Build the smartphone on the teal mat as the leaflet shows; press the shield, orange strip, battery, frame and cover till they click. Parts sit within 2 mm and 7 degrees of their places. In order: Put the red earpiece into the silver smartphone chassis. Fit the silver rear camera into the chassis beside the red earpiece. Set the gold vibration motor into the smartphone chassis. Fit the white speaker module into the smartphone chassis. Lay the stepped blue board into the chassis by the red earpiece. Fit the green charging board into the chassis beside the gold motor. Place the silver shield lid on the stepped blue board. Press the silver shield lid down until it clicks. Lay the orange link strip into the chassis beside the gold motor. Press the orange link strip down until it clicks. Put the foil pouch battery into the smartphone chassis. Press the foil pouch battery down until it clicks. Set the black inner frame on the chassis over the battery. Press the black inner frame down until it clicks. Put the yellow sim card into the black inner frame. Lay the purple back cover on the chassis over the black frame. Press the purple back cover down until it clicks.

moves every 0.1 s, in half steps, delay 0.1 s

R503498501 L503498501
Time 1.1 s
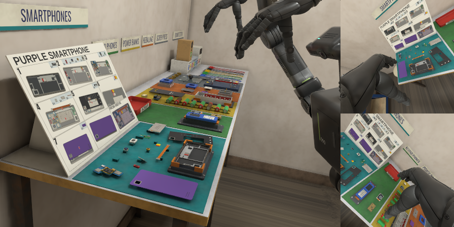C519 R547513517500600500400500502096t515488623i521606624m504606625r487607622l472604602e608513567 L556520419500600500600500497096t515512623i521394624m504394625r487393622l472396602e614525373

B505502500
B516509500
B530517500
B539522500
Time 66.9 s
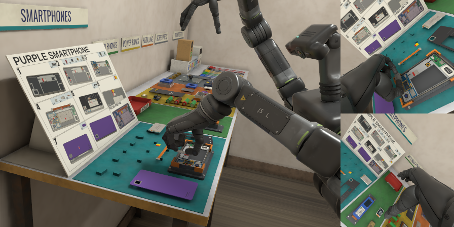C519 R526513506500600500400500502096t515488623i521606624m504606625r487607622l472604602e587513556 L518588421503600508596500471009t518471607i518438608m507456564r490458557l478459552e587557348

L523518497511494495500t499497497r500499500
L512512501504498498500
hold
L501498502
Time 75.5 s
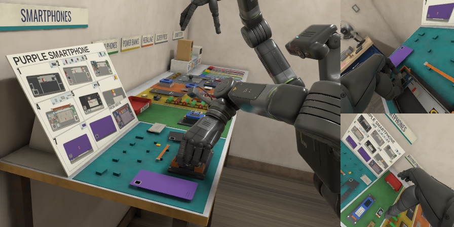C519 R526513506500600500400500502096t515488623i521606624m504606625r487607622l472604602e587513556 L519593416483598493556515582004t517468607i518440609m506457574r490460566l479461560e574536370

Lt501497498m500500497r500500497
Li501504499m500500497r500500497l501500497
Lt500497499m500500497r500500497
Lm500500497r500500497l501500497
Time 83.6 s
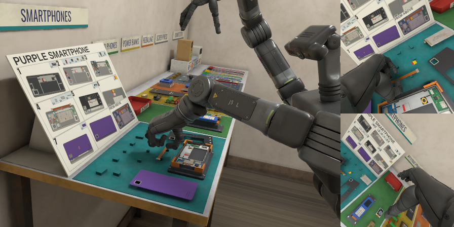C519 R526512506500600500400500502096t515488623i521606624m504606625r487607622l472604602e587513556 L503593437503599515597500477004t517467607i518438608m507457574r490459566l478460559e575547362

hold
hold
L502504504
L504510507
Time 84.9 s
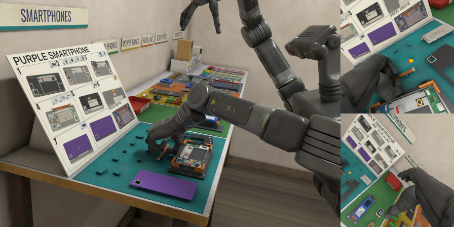C519 R526512506500600500400500502096t515488623i521606624m504606625r487607622l472604602e587513556 L504597439504599515597499477003t517466607i518440608m507457574r490459566l478460559e574548363

Li500506500
Li501506500
Li501506499
Lt500503499i500501499
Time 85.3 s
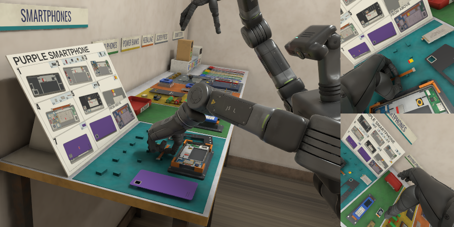C519 R526512506500600500400500502096t515488623i521606624m504606625r487607622l472604602e587513556 L504597439504599515597499477000t517463607i519446609m507457574r490459566l478460559e574548363

Lt501499498i501502498m500500498r500500499l501500499
Lt501498498i501502498m500500497r500500497l501500497
Lt501496498i501504498m500500497
Lm500500497r500500497l501500498
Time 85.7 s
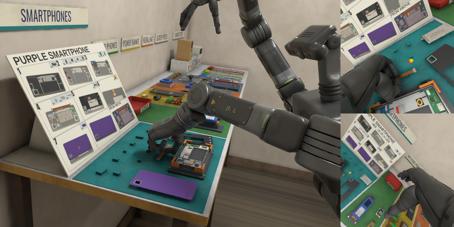C519 R526513506500600500400500502096t515488623i521606624m504606625r487607622l472604602e587513556 L504597439504599515597499477000t518464606i520447607m507456571r490459563l479460557e574548363

Lt500498499i500502499m500500497r500500497l500500498
Lm500500497
Lr500499498l500499498
L503496501l500499499
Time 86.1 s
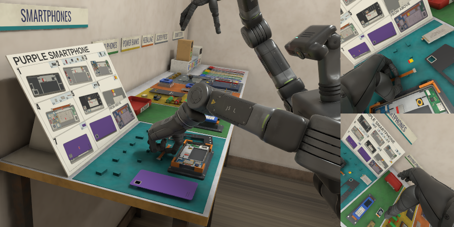C519 R526513506500600500400500502096t515488623i521606624m504606625r487607622l472604602e587513556 L504597439504599515597499477000t518464606i519447607m507456568r490459561l479460555e574548363

L503488501
L506476499
L519464497499500498500
L535456494498498492500
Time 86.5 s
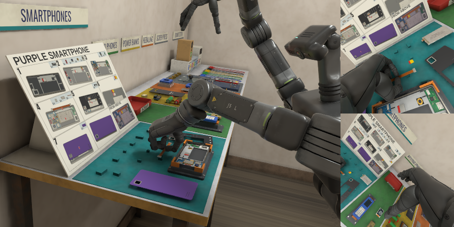C519 R526513506500600500400500502096t515488623i521606624m504606625r487607622l472604602e587513556 L505594439505599515597499477000t518464606i519447607m507456568r490459560l478459554e575547362

L554462491495498487500e519476493
L563474488495496485500e521478489
L555494490495498487500
L535506494498498492500
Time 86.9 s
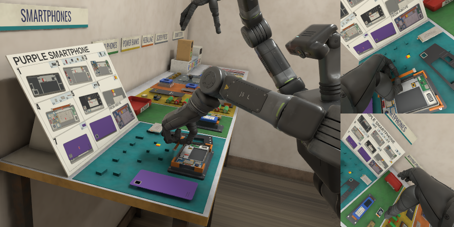C519 R526512506500600500400500502096t515488623i521606624m504606625r487607622l472604602e587513556 L516588436513598512597490479000t518464606i519447607m507456568r490459560l478459554e579543360

L517510498
hold
hold
hold
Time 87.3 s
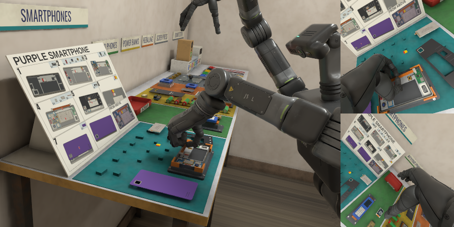C519 R526513506500600500400500502096t515488623i521606624m504606625r487607622l472604602e587513556 L518590436515598512597488480000t518464606i519447607m507456568r490459560l478459554e579544359

hold
hold
L498502501496502488500
L498506501494502479500
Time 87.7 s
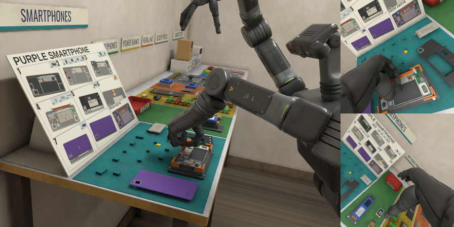C519 R526512506500600500400500502096t515488623i521606624m504606625r487607622l472604602e587513556 L518590436517598512597486479000t518464606i519447607m507456568r490459560l478459554e579544360

L499510503495502480500
L503510501496500488500
L503506501497500495500
hold
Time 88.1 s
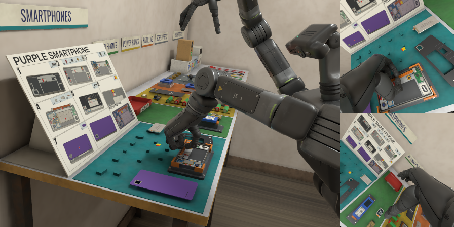C519 R526513506500600500400500502096t515488623i521606624m504606625r487607622l472604602e587513556 L518592436527596509595475479000t518464606i519447607m507456568r490459560l478459554e576544363

hold
hold
Li500501500
Lt500499500
Lt500501500i500499500
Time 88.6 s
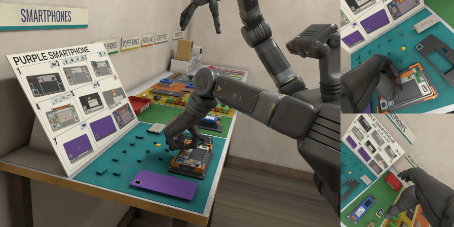C519 R526513506500600500400500502096t515488623i521606624m504606625r487607622l472604602e587513556 L518592436527596508595475479000t518464606i519447608m507456568r490459560l478459554e576544363

Lt500502500
Lt500503500i500497500
Li499494500m500500503r500500502l500500502
Lt500500501m500500504
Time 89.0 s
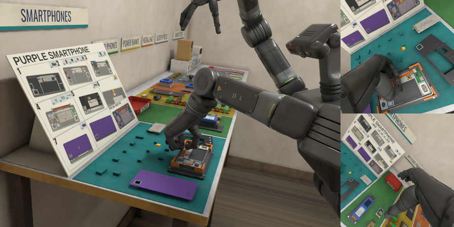C519 R526513506500600500400500502096t515488623i521606624m504606625r487607622l472604602e587513556 L518592436527596508595475479001t517466606i519445607m507456568r490459560l478459554e576544363

Lt500499500m500500505
Lr500500502l500500502
hold
Lm499500501r500500502l500500502
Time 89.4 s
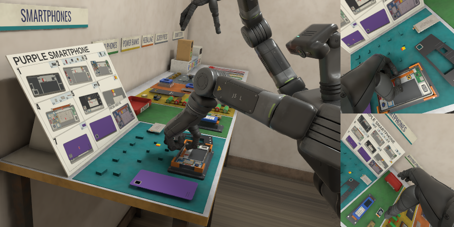C519 R526513506500600500400500502096t515488623i521606624m504606625r487607622l472604602e587513556 L518592436527596508595475479002t517466606i518441607m507457573r490459564l478460558e576544363

Lr500500502
hold
Lr500501501l501501501
L503496501r500501501
L503492501
L497492495505500513500
L486494485509502536500
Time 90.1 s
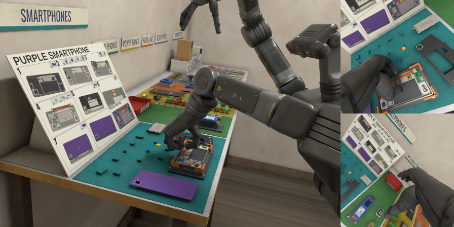C519 R526513506500600500400500502096t515488623i521606624m504606625r487607622l472604602e587513556 L518592436527596508595476479002t517466606i518441607m506457574r490460566l479460559e576544362

L479496477515502553500e549526442
L476498474519502560500
L481498480516502550500
L491502491509502527500
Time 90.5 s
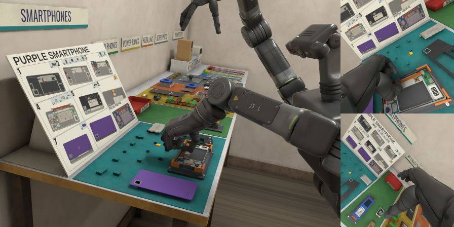C519 R526513506500600500400500502096t515488623i521606624m504606625r487607622l472604602e587513556 L512592432492598518597512478002t517466606i518441607m506457574r490460566l479460559e586551351

L498502501
hold
L503500501
L504498500
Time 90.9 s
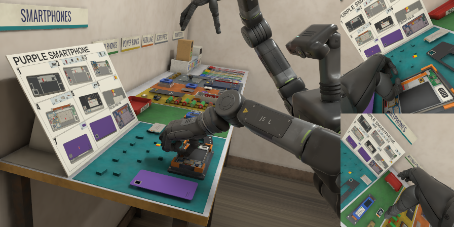C519 R526513506500600500400500502096t515488623i521606624m504606625r487607622l472604602e587513556 L511592431486597521595519477002t517466606i518441607m506457574r490460566l479460559e587552350

L506498499
L506498499
hold
L504498500
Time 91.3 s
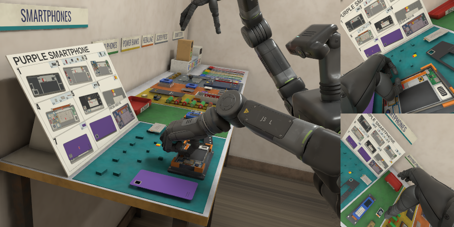C519 R526513506500600500400500502096t515488623i521606624m504606625r487607622l472604602e587513556 L512592431486597521596519477002t517465606i518441607m506457574r490460566l479460559e587552350

L504496503
L503492501
L501488502
L501486502
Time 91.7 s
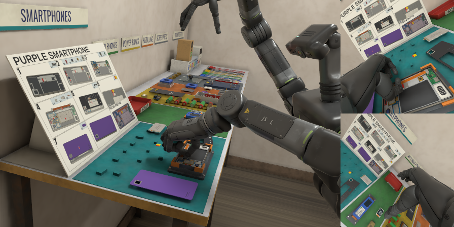C519 R526513506500600500400500502096t515488623i521606624m504606625r487607622l472604602e587513556 L512592431486597521596519477002t517465606i518441607m506457574r490460566l479460559e587552350

L501488502
hold
hold
hold
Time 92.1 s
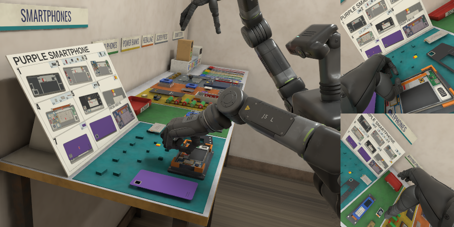C519 R526513506500600500400500502096t515488623i521606624m504606625r487607622l472604602e587513556 L512590431486597521596519477002t517465606i518441607m506457574r490460566l479460559e587551350

hold
L504496500
L519496493
L530498485
L527508486
L512516494
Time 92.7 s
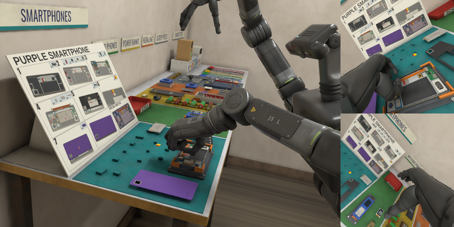C519 R526512506500600500400500502096t515488623i521606624m504606625r487607622l472604602e587513556 L516591429486597521596519477002t517465606i518441607m506457574r490460566l479460559e591553347

L503516501
L499508503
L499502503
L497498504
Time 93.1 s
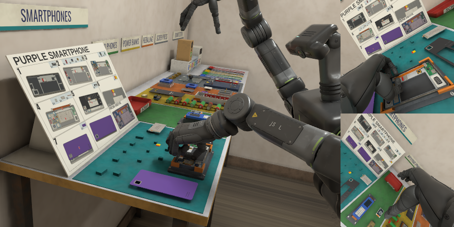C519 R526513506500600500400500502096t515488623i521606624m504606625r487607622l472604602e587513556 L516593429486597521596519477002t517465606i518441607m506457574r490460566l479460559e591554347

L497498504
L495498503
hold
L496498502
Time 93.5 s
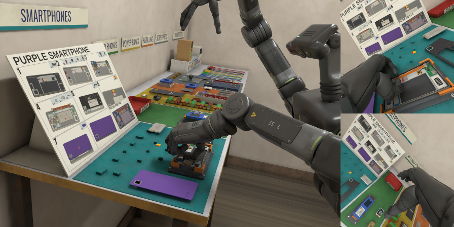C519 R526512506500600500400500502096t515488623i521606624m504606625r487607622l472604602e587513556 L515593429486597521596519477003t517467607i518441607m506457574r490460566l479460559e590554347

L499496503t500498500
L499492503
L501488502
L501486502t501496499
hold
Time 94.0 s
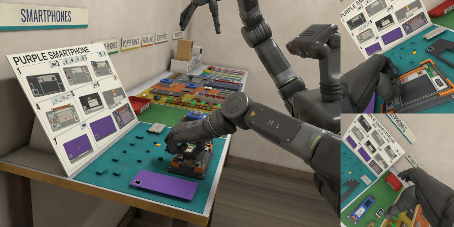C519 R526513506500600500400500502096t515488623i521606624m504606625r487607622l472604602e587513556 L515592429486597521596519477002t517466607i518441607m506457574r490460566l479460559e590553348

Lt500500499
L503496501t500501500
hold
hold
L503496501
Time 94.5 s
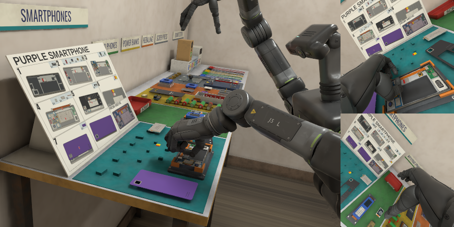C519 R526513506500600500400500502096t515488623i521606624m504606625r487607622l472604602e587513556 L515591429486597521596519477002t518465607i518441607m506457574r490460566l479460559e590553348

L504496503500496500500t500498500i500502500e498490505
L506496508496472497500t499496500i500504501
L507496514492446493500i500505501
L509494518491428491500t500497500i501505500
L509496518491426491500i501505499e440438580
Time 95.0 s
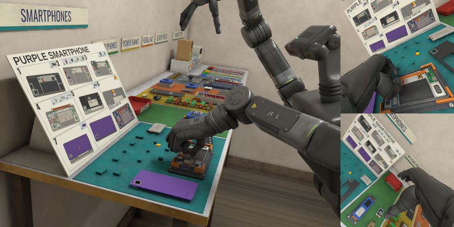C519 R526512506500600500400500502096t515488623i521606624m504606625r487607622l472604602e587513556 L516591430485598514599515500000t517462607i519444609m506457574r490460566l479460559e584546355

L508496516493424490500t500497500
L508496516495426489500t500496500
L510500515495426487500t500500499
L507498514497426486500t500498498i500504498m500500499r500500498l500500499e453470593
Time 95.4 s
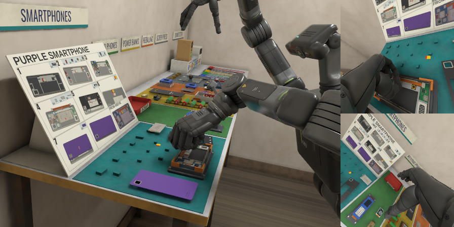C519 R526513506500600500400500502096t515488623i521606624m504606625r487607622l472604602e587513556 L517591433487599503587510548000t517459607i519447608m506457574r490460566l479460559e573537372

L507498514500426487500t501498498m500500497r500500497l500500498e461474591
L509498513501426488500r500500497l500500497e476464590
L508498512503426487500m500500497r500500497e489458589
L507496510504430489500r500499498l500500498e490470577
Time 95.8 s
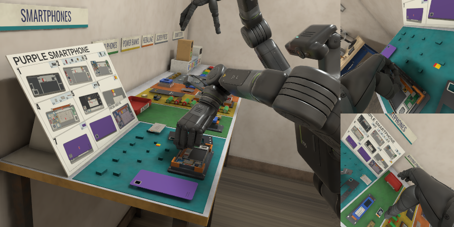C519 R526513506500600500400500502096t515488623i521606624m504606625r487607622l472604602e587513556 L519591435496600499552503585000t517460606i519449608m506457571r490460563l479460557e567529389

L505504506504456494500m500499498
L504516503501482497500
L502522499t500498499i500502499
L502522499
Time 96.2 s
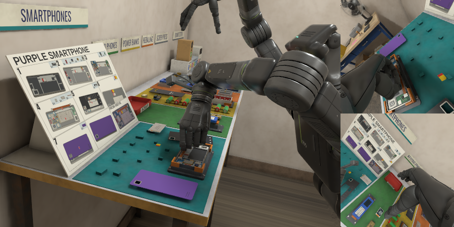C519 R526513507500600500400500502096t515488623i521606624m504606625r487607622l472604602e587513556 L519593437500600500528500596000t518460606i519449608m506456568r490459561l478460555e566529395

L502522499t500499499i500501499r500500499
L502526499t501497499i501503499m500500499l500499499
L502526499m500500498r499499498l500499498
Lt500496500m500500497
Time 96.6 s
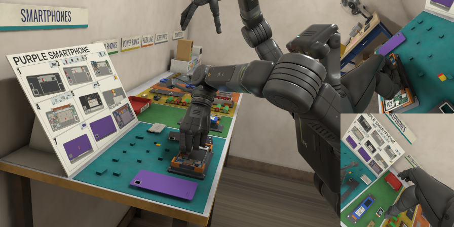C519 R527512507500600500400500502096t515488623i521606624m504606625r487607622l472604602e587513556 L520594436499600500527500596000t518460604i520449605m506456568r490459560l478460555e565530395

Lr500499498l500499498
Lm500500498
hold
hold
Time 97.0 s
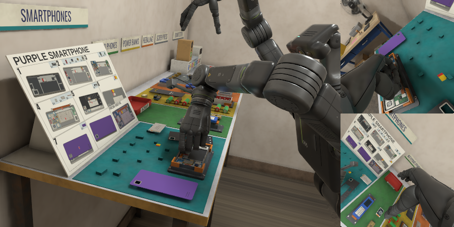C519 R526513507500600500400500502096t515488623i521606624m504606625r487607622l472604602e587513556 L520594437499600500527500596000t518460604i520449605m506456565r490458558l478459552e565530395

L500504500
L497486504501506497500r500500499
L487470527500526500500t500503502i499496502m500500502r500500501l501501501
L478456554502548504500t499514503i497484502m500500506r500501505l501503503e507482519
L472462573504566507500t498522501i497475500m500502508r500501504l501503505e505486518
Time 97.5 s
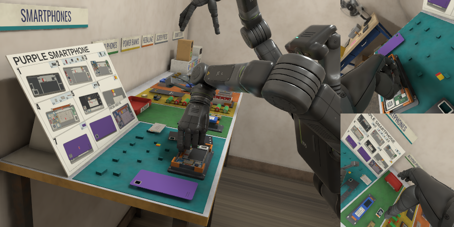C519 R525513506500600500400500502096t515488623i521606624m504606625r487607622l472604602e587513556 L517591440500600500537500593000t517461606i520446608m506456566r490458559l479459553e566528396

L470476573504574507500t498520500i497479499m500501507r500503504l500501506e499498507
L466490571505576506500m500500504r500502503l500499504e494508496
L465496569507576505500t500504500i499496500r500500502l500499502e489518492
L465498569509576504500r500500502e487524488
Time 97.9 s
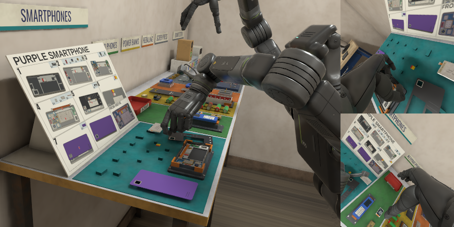C519 R526512507500600500400500502096t515488623i521606624m504606625r487607622l472604602e587513556 L510586455497600504577500564028t515483607i516423607m506457574r490461564l479461559e565528397

L465502572509576504500r500499501e483532488
L465502572509574504500r500499501e480536492
L465504572511574504500e476542497
L465512569510572502500
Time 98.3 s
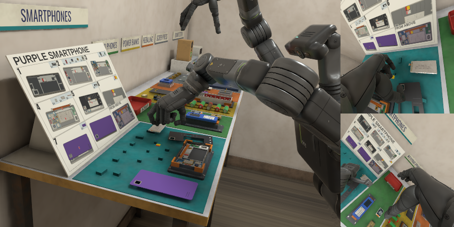C519 R526512506500600500400500502096t515488623i521606624m504606625r487607622l472604602e587513556 L503587469499599510598499517029t516484607i516422608m506457574r490460565l479461559e562535396

L468516561510562502500
L478524545505542502500
L487524527503522501500
L496516511503510501500
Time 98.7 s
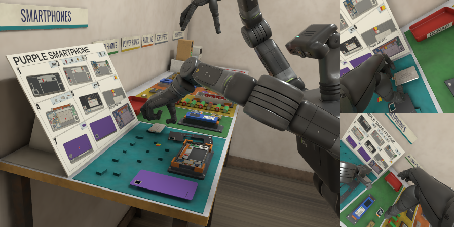C519 R526513506500600500400500502096t515488623i521606624m504606625r487607622l472604602e587513556 L497591480503599514598500480029t516484607i516422608m506457574r490459566l479461559e557543398

L501506502
hold
hold
hold
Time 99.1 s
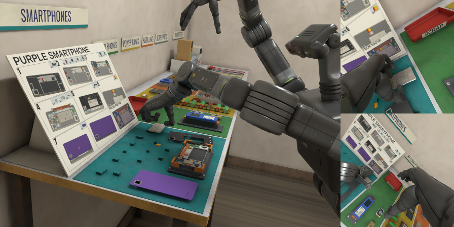C519 R526512506500600500400500502096t515488623i521606624m504606625r487607622l472604602e587513556 L497592481503599515597500478029t516484607i516422608m506457574r490459566l479461559e557544398

hold
L503504501
L503510505
L504516507
L504516507
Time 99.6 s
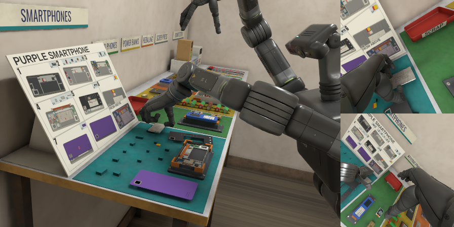C519 R526513506500600500400500502096t515488623i521606624m504606625r487607622l472604602e587513556 L497594482503599515598500478029t516484607i516422608m506457574r490459566l479461559e556544398

L504514504
L503510501
L502504499
hold
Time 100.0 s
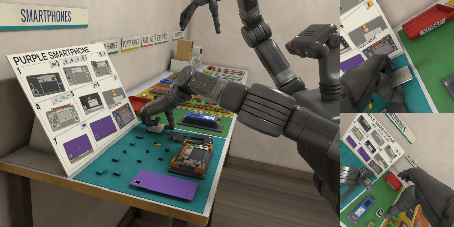C519 R526513507500600500400500502096t515488623i521606624m504606625r487607622l472604602e587513556 L497597483504599515598500478029t516484607i516422608m506457574r490459566l479461559e556546399

hold
Lt501497499i501504500
hold
Lt501494499i501505500
Li500505500
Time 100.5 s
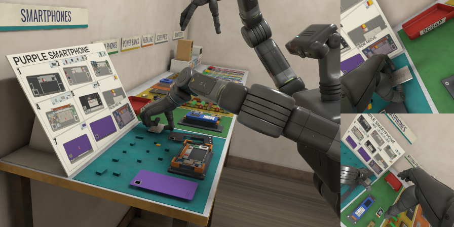C519 R526513507500600500400500502096t515488623i521606624m504606625r487607622l472604602e587513556 L497597483503599515598500478025t516481607i517425608m506457574r490459566l479461559e556546399

Li500505500
Lt500502500i500501500
Lt500499499i501503498m500500498r500500499l500500499
Lt500497499m500500497r500500497l500500497
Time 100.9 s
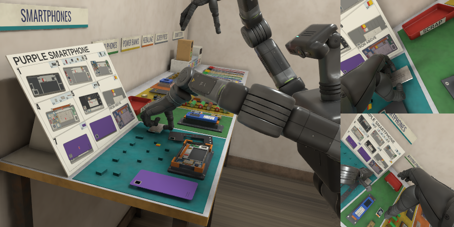C519 R526513507500600500400500502096t515488623i521606624m504606625r487607622l472604602e587513556 L497597483503599515598500478022t517480606i517428608m506457574r490459565l479461559e556546399

Lt500495499i501504499m500500497l501500497
Lm500500497r500500497
Li500505499m500500497r499500497l501499498
Lm500500497l500500498
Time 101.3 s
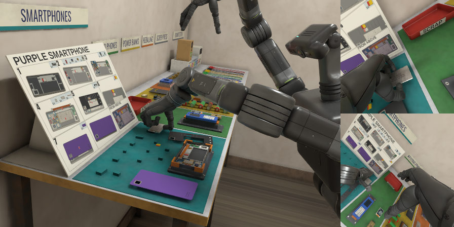C519 R526513506500600500400500502096t515488623i521606624m504606625r487607622l472604602e587513556 L497597483503599515598500478022t517479607i517428608m506456569r490460562l479460556e556546399

Lm500500497r500500497l500500498
L502496499
L504490498m500500497r500499498l500499498
L504480496
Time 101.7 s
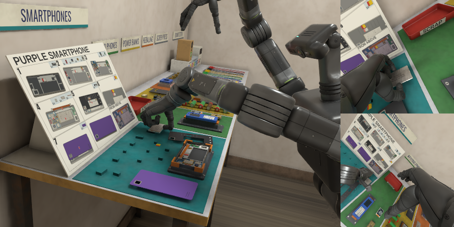C519 R526513507500600500400500502096t515488623i521606624m504606625r487607622l472604602e587513556 L497596483504599515598500478022t517479607i517428608m506456566r490459559l479460553e556545399

L512468480e509482487
L524464463499500498500m500499499r500499499l500499499e515480468
L536466442e525482443
L546470427e532486426
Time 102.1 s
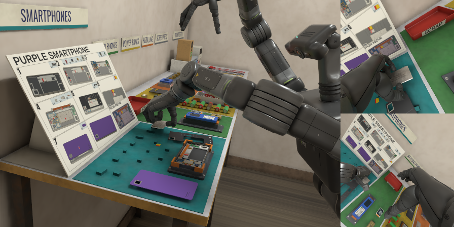C519 R526512507500600500400500502096t515488623i521606624m504606625r487607622l472604602e587513556 L501590476504599515598499478022t517479607i517428608m506456564r490458558l478459552e559542392

L553474415501500497500e539492413
L557480409e546496409
L558486406
L560490405498502496500
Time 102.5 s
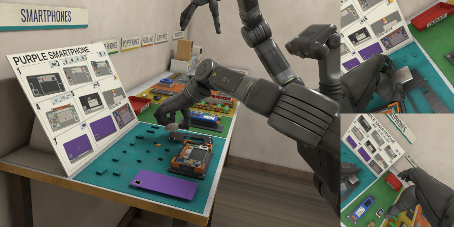C519 R526513506500600500400500502096t515488623i521606624m504606625r487607622l472604602e587513556 L512586459505599515598499478022t517479607i517428608m506456564r490458557l478459552e569540374

L559496408
L558498406
L552506416e561524426
L544512431498500496500e553522442
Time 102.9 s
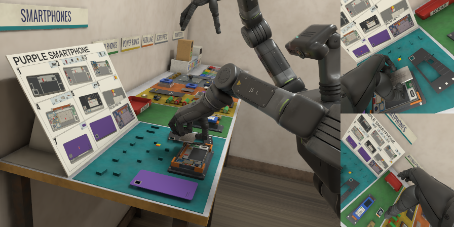C519 R526512506500600500400500502096t515488623i521606624m504606625r487607622l472604602e587513556 L523587441506599515597498477022t517479607i517428608m506456564r490458557l478459552e581545357

L531518455e534518465
L517518476
L505510493
hold
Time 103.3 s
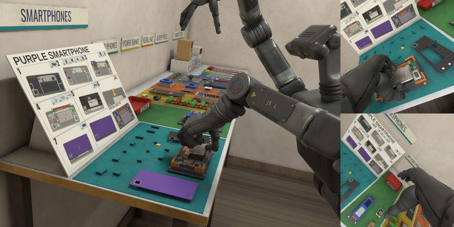C519 R526512506500600500400500502096t515488623i521606624m504606625r487607622l472604602e587513556 L527590434507599514597496477022t517479607i517428608m506456564r490458557l478459552e586548352

hold
hold
L503504501504502498500
L502510499508502498500
L502512499508502498500
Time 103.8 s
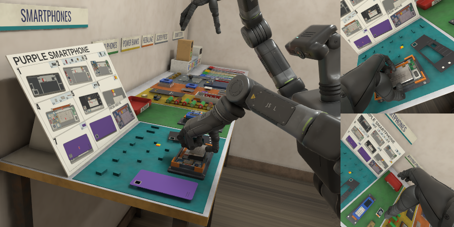C519 R526513506500600500400500502096t515488623i521606624m504606625r487607622l472604602e587513556 L528591434508598517597496476022t517479607i517428608m506456564r490458557l478459552e587549351

L502508499
L503504501
hold
hold
